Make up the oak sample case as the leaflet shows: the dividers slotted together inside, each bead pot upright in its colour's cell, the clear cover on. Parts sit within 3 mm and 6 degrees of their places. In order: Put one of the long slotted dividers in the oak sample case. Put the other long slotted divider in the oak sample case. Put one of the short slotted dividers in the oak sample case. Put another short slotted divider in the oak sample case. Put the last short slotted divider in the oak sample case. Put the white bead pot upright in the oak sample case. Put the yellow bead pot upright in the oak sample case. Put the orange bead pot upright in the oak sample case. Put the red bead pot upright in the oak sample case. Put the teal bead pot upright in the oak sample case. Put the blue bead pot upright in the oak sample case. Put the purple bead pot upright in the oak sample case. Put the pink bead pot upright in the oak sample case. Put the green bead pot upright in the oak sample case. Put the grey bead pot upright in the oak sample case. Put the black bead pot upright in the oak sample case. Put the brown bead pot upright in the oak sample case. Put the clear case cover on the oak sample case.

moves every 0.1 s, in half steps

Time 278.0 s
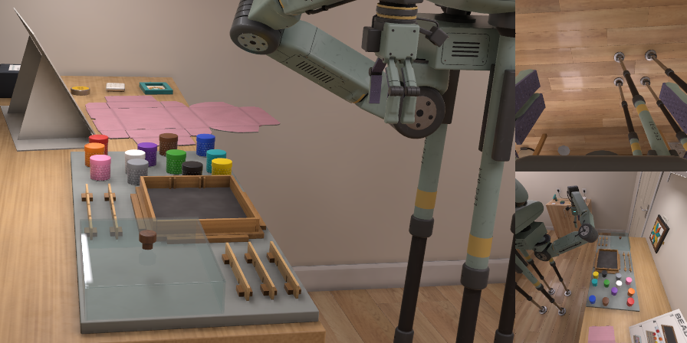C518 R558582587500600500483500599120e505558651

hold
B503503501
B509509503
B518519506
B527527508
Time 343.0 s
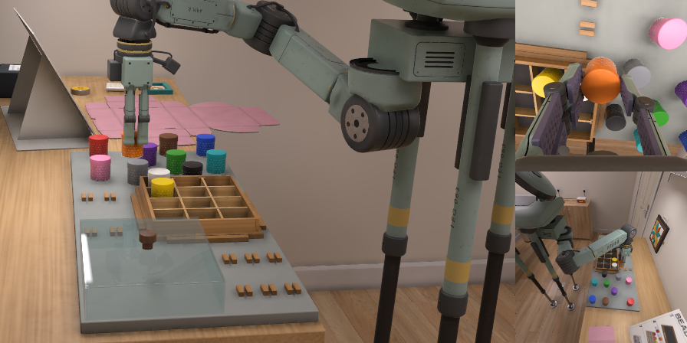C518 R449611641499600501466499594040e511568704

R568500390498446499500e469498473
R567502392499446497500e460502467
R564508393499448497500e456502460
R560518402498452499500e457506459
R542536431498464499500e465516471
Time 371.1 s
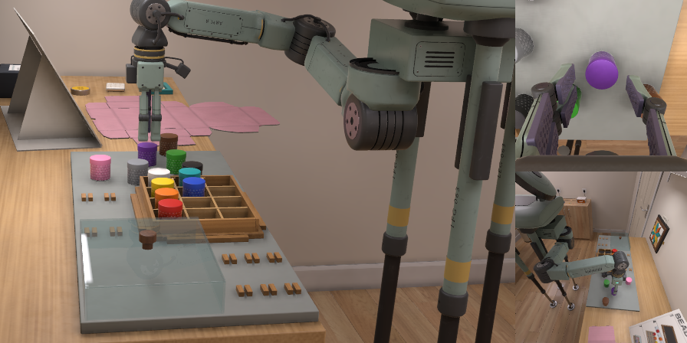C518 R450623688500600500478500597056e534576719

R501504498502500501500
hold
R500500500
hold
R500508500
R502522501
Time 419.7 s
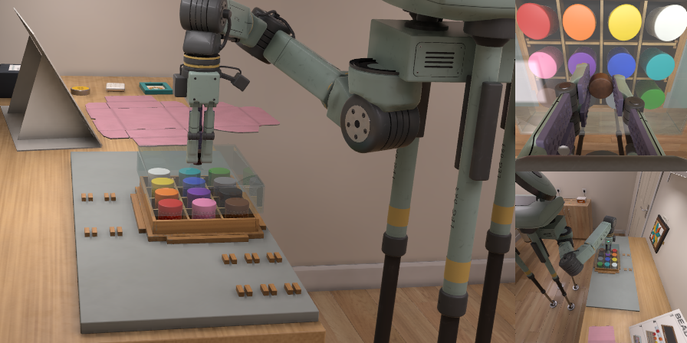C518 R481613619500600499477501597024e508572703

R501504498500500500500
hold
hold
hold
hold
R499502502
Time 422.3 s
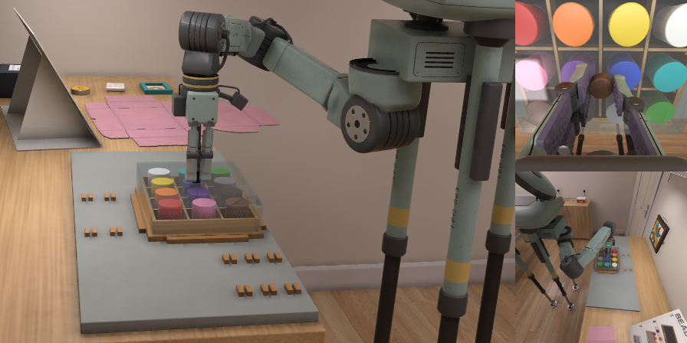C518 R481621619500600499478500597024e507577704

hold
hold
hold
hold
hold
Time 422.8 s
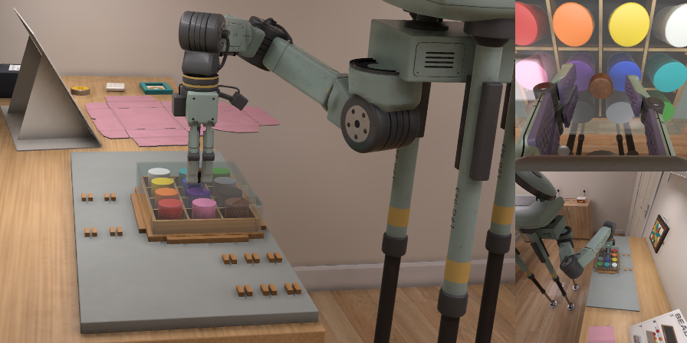C518 R481621619500600499478500597058e507577704

hold
hold
R500490500
R502466501
R505438502
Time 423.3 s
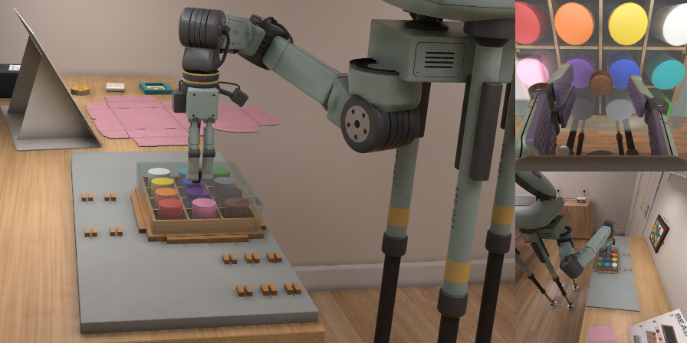C518 R481618619500600499478500597060e508575704

R515416505
R536412508
R564434514
R580456517e542474519
R571474517
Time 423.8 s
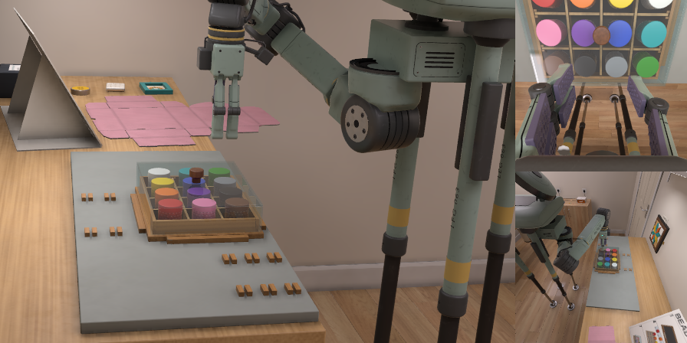C518 R491600621499600499477501597060e514567705

R550486512
R524496504
R508500501
hold
R500500500
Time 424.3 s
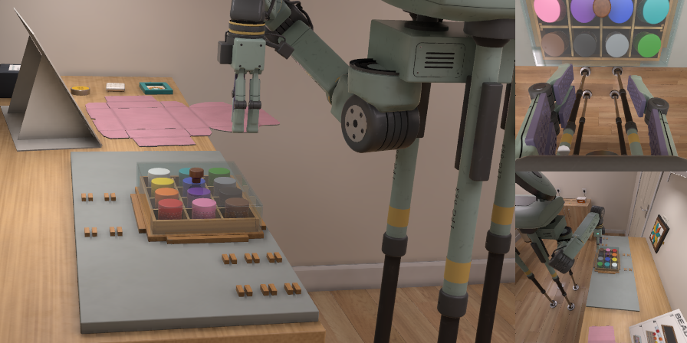C518 R499597623499600499478500597060e517566707

hold
hold
hold
R499500497
hold
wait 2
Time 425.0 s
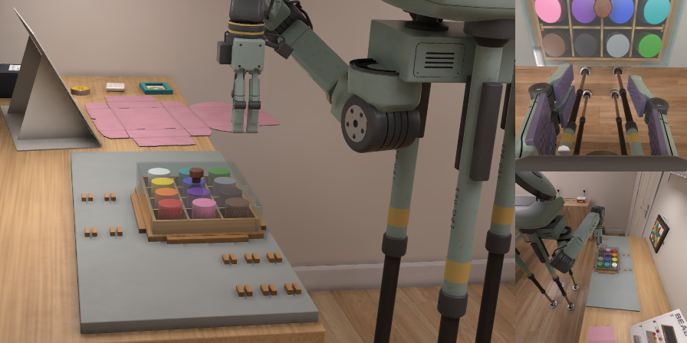C518 R499597623500600500478500597060e517566707

hold
hold
hold
hold
hold
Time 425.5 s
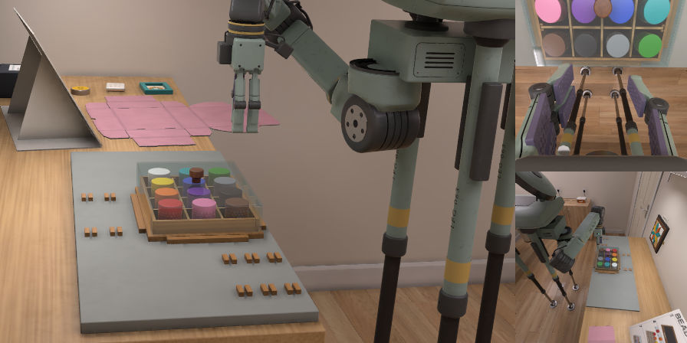C518 R499597623500600499478500597060e517566707

done
